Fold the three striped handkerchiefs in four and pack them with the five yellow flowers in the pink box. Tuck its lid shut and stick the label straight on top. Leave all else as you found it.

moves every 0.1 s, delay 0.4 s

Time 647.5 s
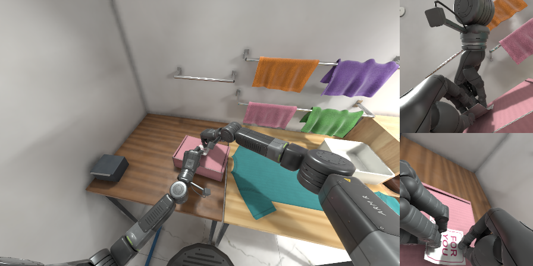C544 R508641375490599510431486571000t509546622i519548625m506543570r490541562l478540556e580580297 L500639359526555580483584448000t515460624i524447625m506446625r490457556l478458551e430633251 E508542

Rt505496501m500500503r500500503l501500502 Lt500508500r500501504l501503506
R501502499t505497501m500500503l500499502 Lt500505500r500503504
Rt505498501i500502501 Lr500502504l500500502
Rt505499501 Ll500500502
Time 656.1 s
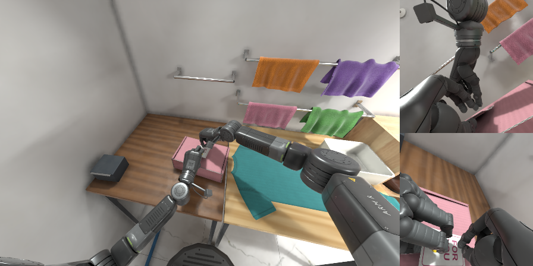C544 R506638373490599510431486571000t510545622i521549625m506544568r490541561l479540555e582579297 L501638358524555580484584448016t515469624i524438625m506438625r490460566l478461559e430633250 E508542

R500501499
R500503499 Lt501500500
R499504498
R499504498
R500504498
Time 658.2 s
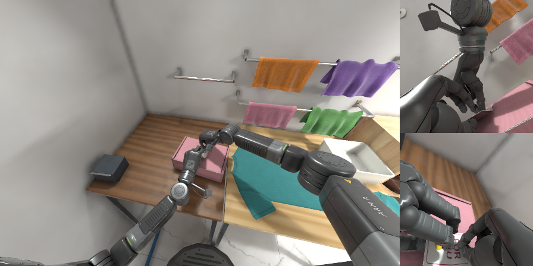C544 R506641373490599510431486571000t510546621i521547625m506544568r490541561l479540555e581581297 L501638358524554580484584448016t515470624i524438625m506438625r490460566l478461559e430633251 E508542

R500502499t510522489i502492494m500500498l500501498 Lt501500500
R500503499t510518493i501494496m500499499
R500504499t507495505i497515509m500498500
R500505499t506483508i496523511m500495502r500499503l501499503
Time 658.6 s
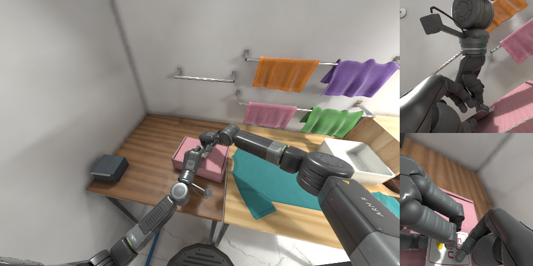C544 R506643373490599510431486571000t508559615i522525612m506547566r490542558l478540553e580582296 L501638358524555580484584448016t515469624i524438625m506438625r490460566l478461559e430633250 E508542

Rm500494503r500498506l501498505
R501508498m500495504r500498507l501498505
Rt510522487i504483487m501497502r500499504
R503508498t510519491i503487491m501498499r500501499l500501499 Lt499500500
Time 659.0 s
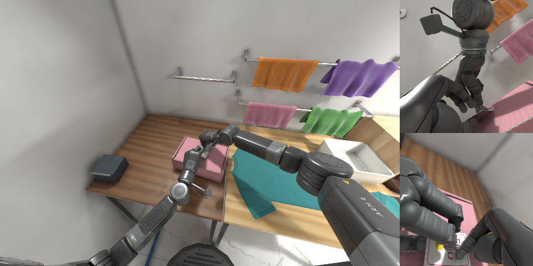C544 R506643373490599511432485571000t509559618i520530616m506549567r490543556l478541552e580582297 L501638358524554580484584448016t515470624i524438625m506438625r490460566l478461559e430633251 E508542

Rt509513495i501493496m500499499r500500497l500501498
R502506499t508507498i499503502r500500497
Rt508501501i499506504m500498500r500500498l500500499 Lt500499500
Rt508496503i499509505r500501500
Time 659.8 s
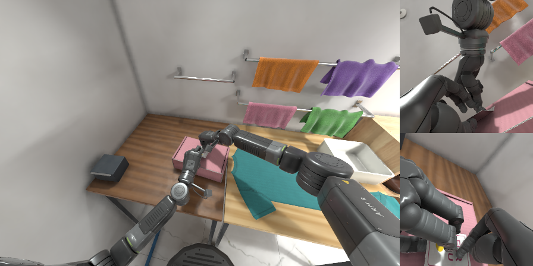C544 R505642373490599511431485571000t508557618i520531617m506547568r490541560l478540555e580582297 L501638358524554580484584448016t515469624i524438625m506438625r490460566l478461559e430633251 E508542

Lt499501500
hold
L500499499
hold
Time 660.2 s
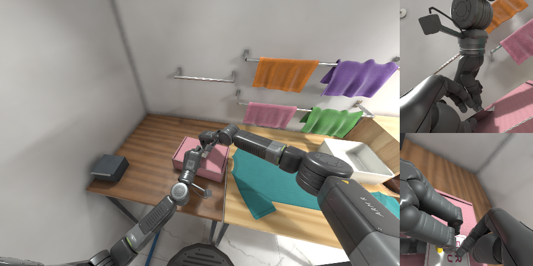C544 R505642373490599511431485571000t508556619i520534618m506546569r490541562l479540556e580582297 L501638358524554580484584448015t515469624i524438625m506438625r490460566l478461559e430633251 E508542

L500499498
L500499498
L500500498t500499500
L500500499
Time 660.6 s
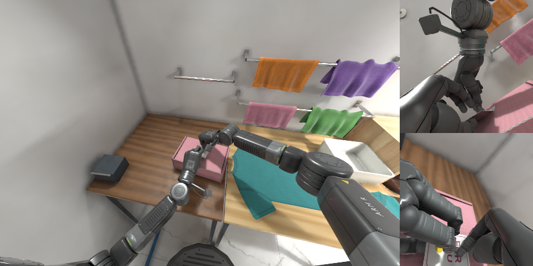C544 R505642373489599511431485571000t508555619i520534619m506546569r490541562l478540556e580582297 L501638358524554580484584448016t515470624i524438625m506438625r490460566l478461559e430633251 E508542

L500500498
hold
L500500498
hold
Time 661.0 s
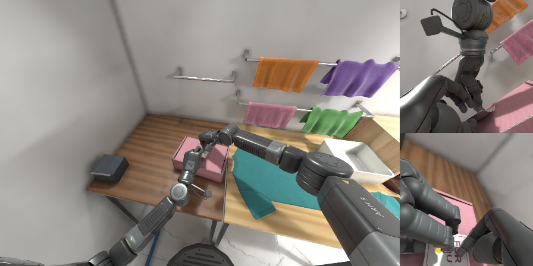C544 R505642373490599511431485571000t508556619i520534619m506546569r490541562l478540556e580582297 L501638357524554580484584448016t515469624i524438625m506438625r490460566l478461559e430633250 E508542

L500499499
L500499499
hold
L500500498
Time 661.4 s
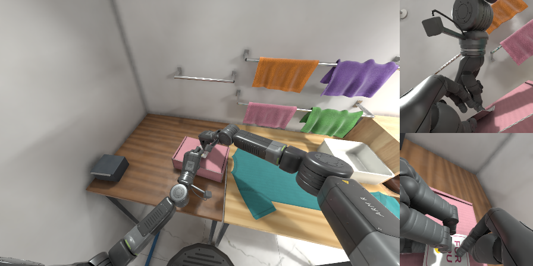C544 R505642373490599511431485571000t508556619i520534619m506546569r490541562l478540556e580582297 L500638357524554580484584448015t515469624i524438625m506438625r490460566l478461559e430633249 E508542

hold
L500500499
hold
hold
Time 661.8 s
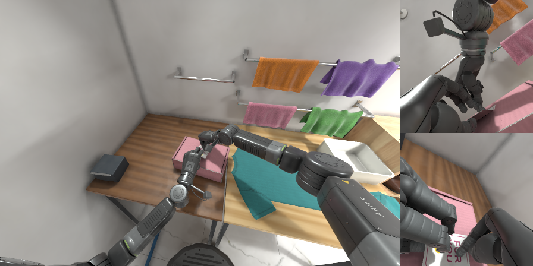C544 R505642373490599511431485571000t507555619i520534619m506546569r490541562l478540556e580582297 L500637356524554580484584448015t515469624i524438625m506438625r490460566l478461559e429633249 E508542

hold
hold
hold
hold
L501500501
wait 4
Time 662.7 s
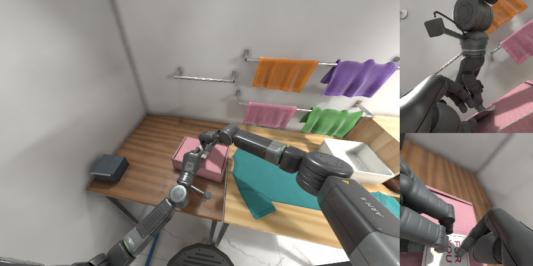C544 R505642373490599511431485571000t507555619i520534619m506546569r490541562l478540556e580582297 L500638356524554580484584448015t515469624i524438625m506438625r490460566l478461559e429633249 E508542

L500500498
L499500497
L499500496
L499499497
L499499497
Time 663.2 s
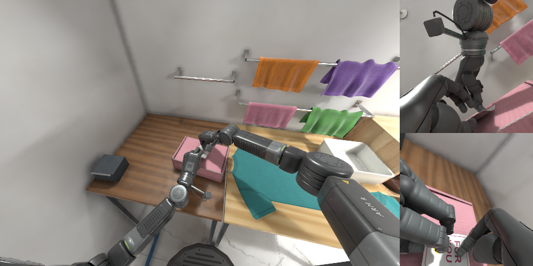C544 R505642373490599511431485571000t507555619i520534619m506546569r490541562l478540556e580582297 L500638356524554580484584448015t515469624i524438625m506438625r490460566l478461559e429633249 E508542

L499499497
L499500497
L499500496
L499500496
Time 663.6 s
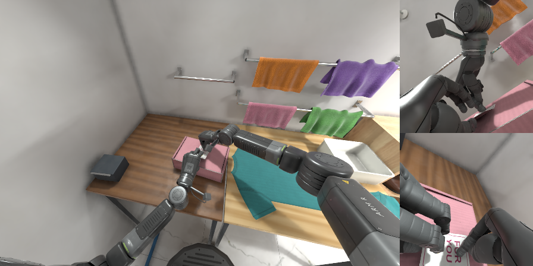C544 R505642373490599511431485571000t507555619i520534619m506546569r490541562l478540556e580582297 L500638355524554580484584448015t515469624i524438625m506438625r490460566l478461559e429633248 E508542

L499499496
L499499497
L499499497
L499500497
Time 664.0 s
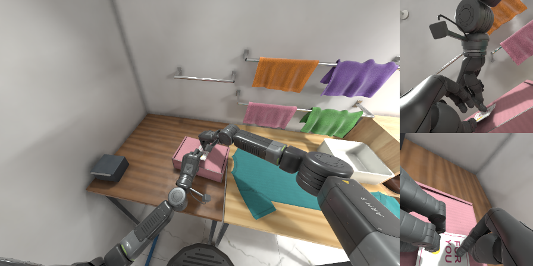C544 R505642373490599511431485571000t507555619i520534619m506546569r490541562l478540556e580582297 L499638353524554580484584448015t515469624i524438625m506438625r490460566l478461559e428633246 E508542

L500500497
hold
hold
hold
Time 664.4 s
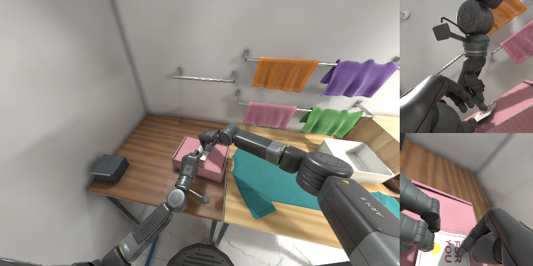C544 R505642373490599511431485571000t507555619i520534619m506546569r490541562l478540556e580582297 L498638352524554580484584448015t515469624i524438625m506438625r490460566l478461559e427633245 E508542

R504507498 L499498499
R504506498 L497497497
R505504498 L495496494
R506501497 L494496491
R506499497498501498500t508489505i497516507m500498502r500499501 L493495490
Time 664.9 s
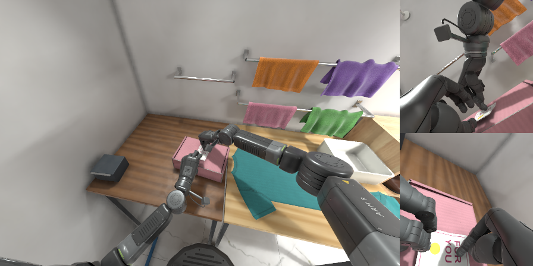C544 R505642373490599511431485571000t507555619i520534619m506546569r490541562l478540556e580582297 L498638351524554580484584448015t515469624i524438625m506438625r490460566l478461559e427633245 E508542

R504498497t508489504m500498503r500499502l501499502 L492494490
R501497497t509501501i499504502l501499501 L490494492
R500496496t508492503i498512504r500500501 L490494492501501500500
R499495496 L489494492501502500500
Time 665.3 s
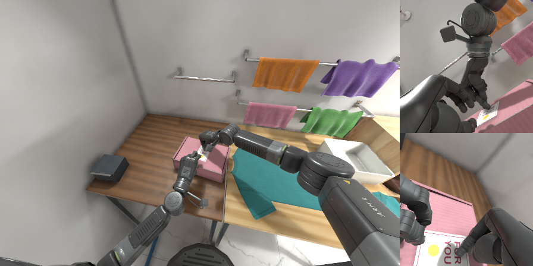C544 R506642373490599510431486571000t507554620i520535619m506546569r490541562l478540556e581581296 L496636349524555580484584448015t515469624i524438625m506438625r490460566l478461559e425633242 E508542

R499495495r500500501l500500501 L489494493501503500500
R498496494m500500502 L488493494501503499500
R498497494r500500502 L487494494
R498497494m500500502l500500501 L487494494500503499500
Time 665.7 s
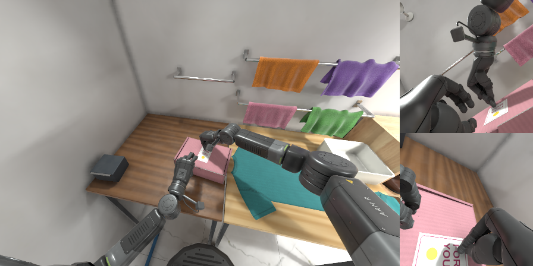C544 R507641372492599509432488572000t507550622i519540622m506544571r490540564l479539558e582581296 L493634345524554580484584448015t515469624i524438625m506438625r490460566l478461559e420631239 E508542

R498498494t507496502 L488494495501503500500
R498499494i499510503 L488495496501503500500
R498501493 L487495496501503500500
R499501493 L486496496501504500500
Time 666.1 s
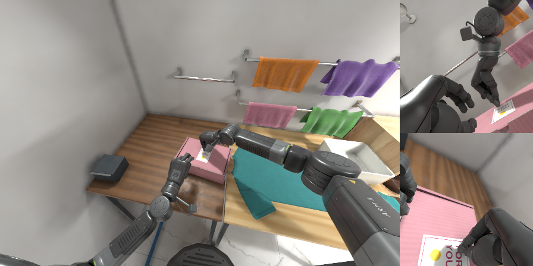C544 R506640370492599509432488572000t507547622i518541622m506544573r490540565l479539559e583580296 L488632343528553580483585450015t515469624i524438625m506438625r490460566l478461559e414629237 E508542

R499502494i500509503 L486496496501504500500
R499503496t506496502 L488496497501504500500
R499505497 L489496498500503500500
R500506498 L491497498500502500500
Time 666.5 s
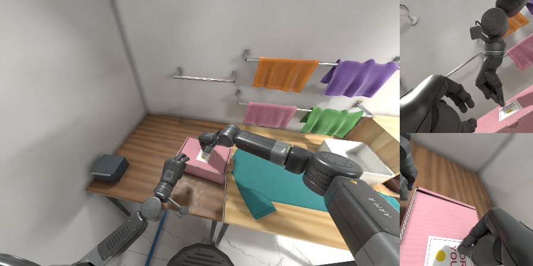C544 R505640368492599509432488572000t507548622i519541622m506544574r490540566l479539559e584580296 L483630341531552579481585451015t515469624i524438625m506438625r490460566l478461559e407626236 E508542

R500506498 L493498498
L496499499e498499497
Rt505495502i500509503 Le501501498
hold
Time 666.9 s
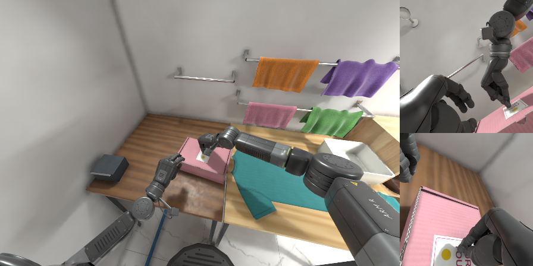C544 R505641366492599509432488572000t507547622i519542622m506544574r490540566l479539559e584581295 L478629340535552578478586453015t515469624i524438625m506438625r490460566l478461559e401622235 E508542

hold
hold
Ri500508503
hold
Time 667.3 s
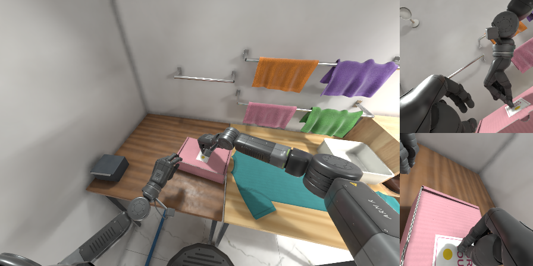C544 R504641366491599510432487572000t507548622i519542623m506544574r490540566l479539559e584582295 L476629340536552578478586453015t515469624i524438625m506438625r490460566l478461559e399621235 E508542

hold
hold
R500506499t506496502i499504501
Rt506498502i499503501
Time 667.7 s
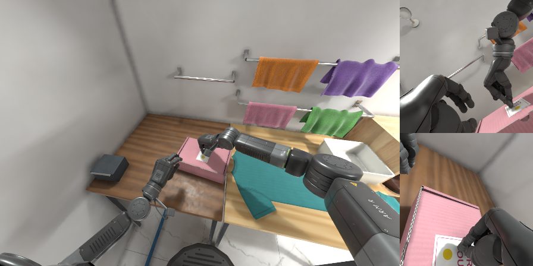C544 R504641366492599510432487572000t507548621i519545623m506544574r490540566l479539559e584582295 L476629340536552578478586453015t515469624i524438625m506438625r490460566l478461559e399621234 E508542

Rt511533481i507468478m500500498r500500498l500500499
Rt512534480i507467477m500500497r500500497l501500497
Rt507493503i499508503
R501503501r500501498l500501498
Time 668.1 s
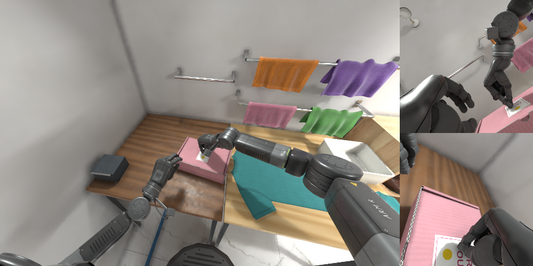C544 R504641366491599510432487572000t507548622i519546624m506544574r490540566l479539559e584582295 L476629340536552578478586453015t515469624i524438625m506438625r490460566l478461559e399621234 E508542

R501504500t507488506i497517507
Ri498511504r500500501l500500501
R502507500m500499501r500500502l500500502
Rr500500503
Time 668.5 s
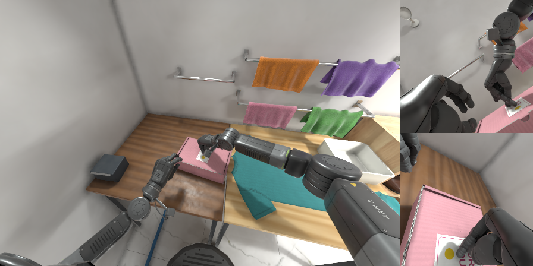C544 R504642366491599509432487572000t508555618i520534618m506545572r490540563l479539557e584582295 L476629340536552578478586453015t515469624i524438625m506438625r490460566l478461559e400621234 E508542

Rm500499501r500500502l500500502
Rm500500501
hold
hold
R502506500
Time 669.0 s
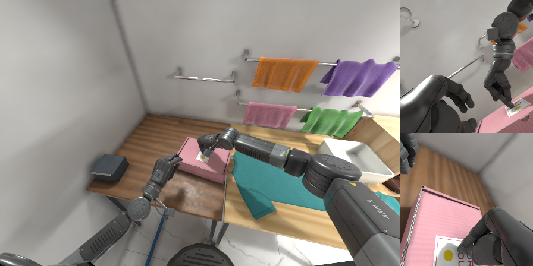C544 R504642366491599510432487572000t508551620i518541622m506544573r490541565l478540558e584582296 L476629340536551578478586453015t515469624i524438625m506438625r490460566l478461559e400621235 E508542

hold
R502507500
hold
hold
R502506500
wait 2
R501500500500500500500
R502500500
R502496500
R502493499r500500501
R501491496
R501492492
R501495488
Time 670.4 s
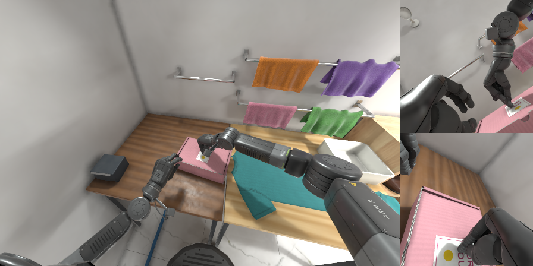C544 R504642366491599509432487572000t508551621i518542622m506544573r490541565l478539559e584582295 L476629340536552578478586453015t515469624i524438625m506438625r490460566l478461559e400621234 E508542

R501496486
R500499484
R501501485
R501503487t507494503i499509503
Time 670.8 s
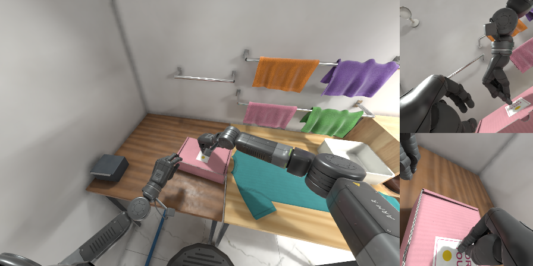C544 R504639364491599509432487572000t507550621i518542622m506544574r490540566l478539559e586581295 L476629340536552578478586453015t515469624i524438625m506438625r490460566l478461559e400621234 E508542

R500504491
R500506494t506494502i500509503
R501506497t506494502
R501504499
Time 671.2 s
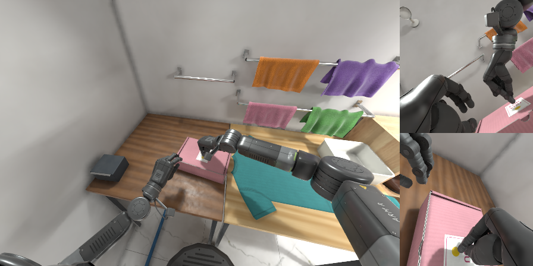C544 R504639359491599510432487572000t507550621i518542622m506544574r490540566l478539559e589582293 L476629340536552578478586453015t515469624i524438625m506438625r490460566l478461559e400621234 E508542

Ri500508503
Rt505495502
hold
hold
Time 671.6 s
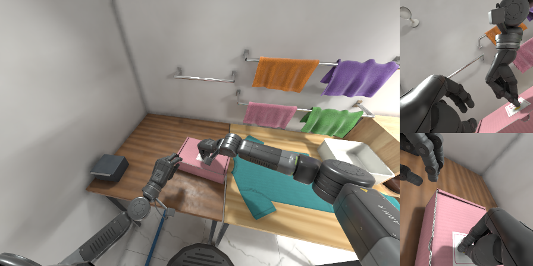C544 R504641356491599509432487572000t508549621i519543623m506544574r490540566l478539559e590584292 L476629340536552578478586453015t515469624i524438625m506438625r490460566l478461559e400621234 E508542

Rt504495502i500507502
Ri501507502
R501499501t504499500i502503501r500500499
Rm500500498r500500497l501500498
Rm501500497
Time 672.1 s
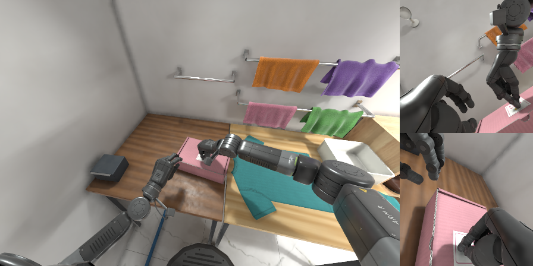C544 R504641356491599509432487572000t508548621i519544623m506544574r490540566l478539559e590584291 L476629340536552578478586453015t515469624i524438625m506438625r490460566l478461559e400621234 E508542

Rr500500497l500500497
Rm500500497r500500497
Rl500501498
R500501499t502499501m500500498r500501498
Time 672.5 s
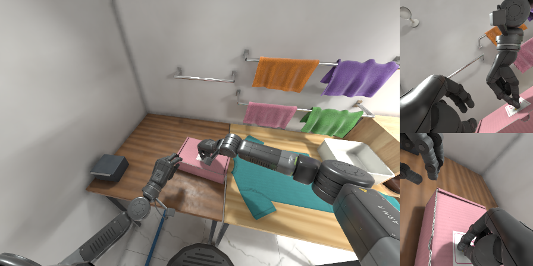C544 R504641357491599509432487572000t509548621i521544623m506544573r490541565l479539559e590584292 L476629340536552578478586453015t515469624i524438625m506438625r490460566l478461559e400621234 E508542

R500503500
R500505500i501503502
R500506500t503505498i501497499
Rt506520491i504482491
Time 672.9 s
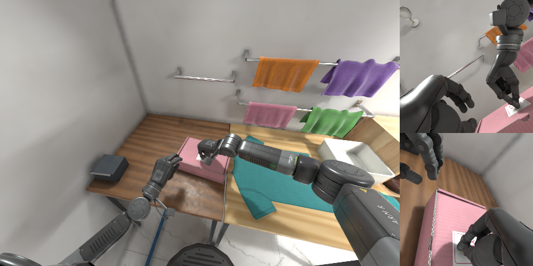C544 R504641357491599509432487572000t509548621i521544623m506544569r490540561l479540555e590584292 L476629340536552578478586453015t515469624i524438625m506438625r490460566l478461559e400621234 E508542

Rt508532481i505471480m500500498r500500498l500500499
R502506499t505506499i501495498m500500497l500500498
R503506499t506497503i500505503m500499499r500500499l500500499
R502505499t506495504i499510505m500498501r500500501l500500501
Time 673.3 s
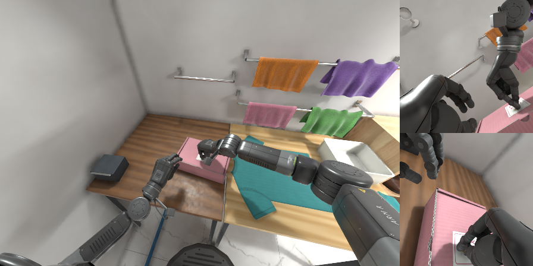C544 R504642357491599510432486572000t510550620i521542623m507544569r490541561l479540555e589585292 L476629340536552578478586453015t515469624i524438625m506438625r490460566l478461559e399621235 E508542

R501507499t506490505i498515506m500498503r500500504l501499503
R501507499t511530481i506474480m500499503r500499504l501499503
Rt506491504i498511504l500499503
Rt507491504m500499503r500500502
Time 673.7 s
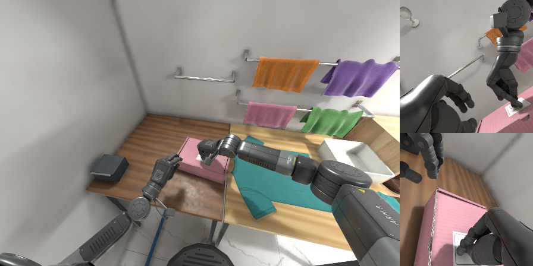C544 R504642357491599510432486572000t509553620i520538620m506545568r490541559l478540554e589585292 L476629340536552578478586453015t515469624i524438625m506438625r490460566l478461559e400621234 E508542

Rt512528482i506477482
Rt512531480i506473479m500500498r499500498l501501498
hold
Rt507487506i497518508r500500497
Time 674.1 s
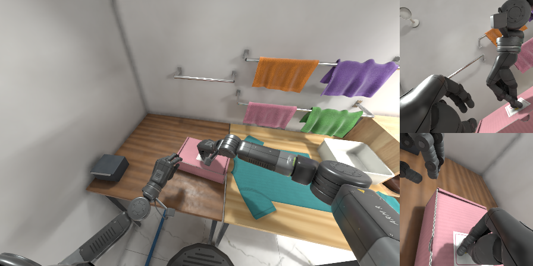C544 R504642357491599510432486572000t508553620i519538620m506545570r491540563l479539557e589585292 L476629340536552578478586453015t515469624i524438625m506438625r490460566l478461559e400621235 E508542

R501505500t512524485i504484488m500499498r500500497l500500498
R501506500i505481485m500500498l500500498
Rt512528483i505478483m500500497r500501497l500500498
Rt507487506i497519508m500498500r500501500l500501500
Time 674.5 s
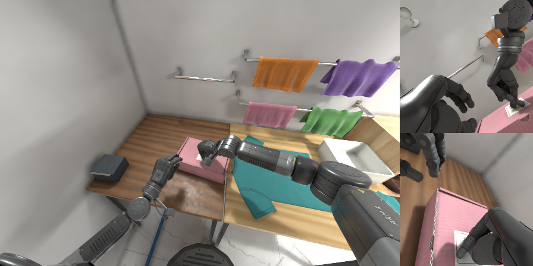C544 R504643357491599510432486572000t508557617i520531616m506546569r490540562l479540556e589585292 L476629340536552578478586453015t515469624i524438625m506438625r490460566l478461559e399621235 E508542

Rt507486507m500496502r500500503l500500502
Rt512525484i504482486m500496503r500500504l501499504
Ri506477482m500498499r500501500l501500500
Rt512528482m500500497r500500497l500501498
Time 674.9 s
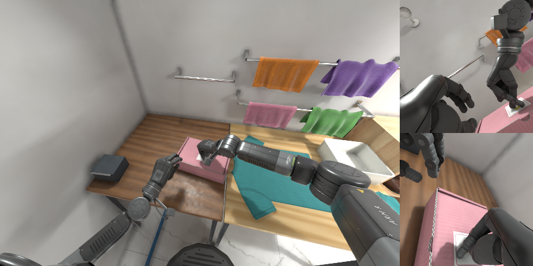C544 R504643357491599510432486572000t508558617i520531616m506548568r490541559l479540554e589585292 L476629340536552578478586453015t515469624i524438625m506438625r490460566l478461559e400621234 E508542

Rt507486507i497520509m500499499r500500498l500500498
R500505500t511523485i503487489
R499506500i504483487m500498499r500501499l500500499
R498507500t512526483i505480484m500500498r500501498l500501498
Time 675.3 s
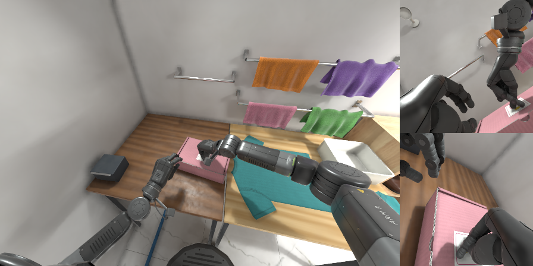C544 R504643357491599510432486572000t508558617i521529615m506546569r490541561l479540556e589585292 L476629340536552578478586453015t515469624i524438625m506438625r490460566l478461559e400621235 E508542

R496505501t511522486i504486489r500501497
R495504501t510519491i502492493l500501498
R495503501t509513495i501496498
R494503501t508508498i500500501m501498500l501500500
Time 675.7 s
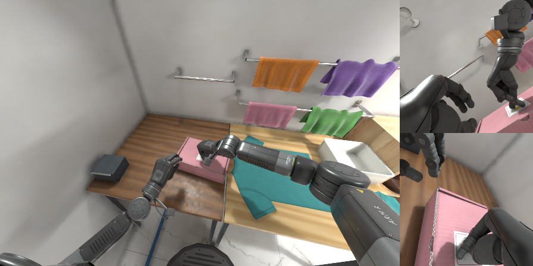C544 R504643357491599510432486572000t509559616i521528614m506547568r490542559l478540554e589585292 L476629340536552578478586453015t515469624i524438625m506438625r490460566l478461559e400621235 E508542

R494505501t507505499i499503502r499500501
R493506501t506484507i496521509m500497501r500500502l501499502
R494506501m500495502r500499505l500499504
R502501500500500500500m500495503r500499506l500498505
